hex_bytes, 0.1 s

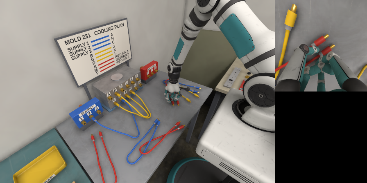R 194 660 679, -1 99 -14, -100 -1 -2, 28, tips 0 -22 147, -13 5 120, 13 18 147, -13 18 147, 20 6 93. Base. Camera 678, -6 63 77, 100 9 0

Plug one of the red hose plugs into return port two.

82580280D800800800D21800800800800800800800800800800800800800800800800800800
